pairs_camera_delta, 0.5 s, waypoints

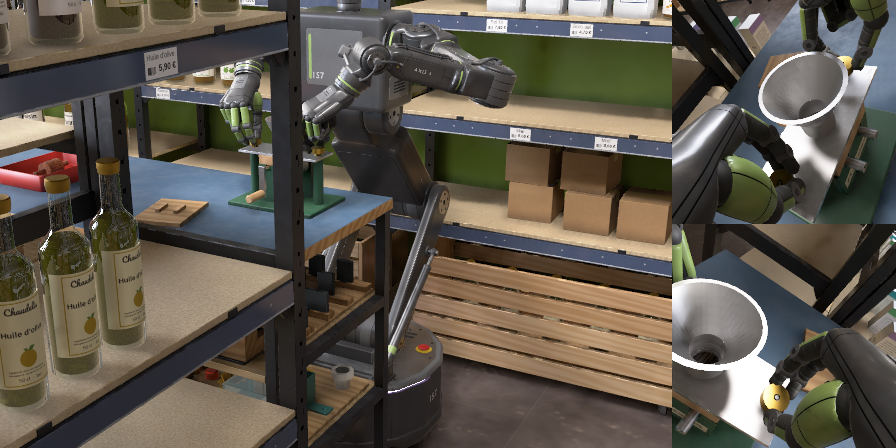R -180 -188 2007, 18 95 24, -41 29 -86, 17, tips 16 31 124, 24 65 125, 5 62 124, -10 43 56, -22 42 51. L -43 -165 1936, -6 86 50, 94 -13 32, 8, tips 19 -36 123, 22 -54 123, 7 -63 124, -10 -43 56, -22 -42 51. Base. Camera 607, -1 -95 -32

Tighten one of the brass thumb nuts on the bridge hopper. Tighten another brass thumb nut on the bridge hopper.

R: position x=+2 y=+0 z=-1 rotation rx=+0.1 ry=+0.3 rz=+0.0 grip=-15 thumb thumb_x=+13 thumb_y=+27 thumb_z=-11 index index_x=-4 index_y=-21 index_z=-8 middle middle_x=+1 middle_y=-10 middle_z=-3 ring ring_x=+0 ring_y=+0 ring_z=+0 little little_x=+1 little_y=-1 little_z=+1 | L: position x=+1 y=+1 z=-2 rotation rx=-0.1 ry=+0.6 rz=+0.2 grip=-8 thumb thumb_x=-11 thumb_y=-12 thumb_z=-5 index index_x=+0 index_y=+1 index_z=+0 middle middle_x=-1 middle_y=+9 middle_z=-3 ring ring_x=-1 ring_y=+1 ring_z=+0 little little_x=+0 little_y=+0 little_z=+0 | base forward=+0 left=+0 turn_left=+0.0
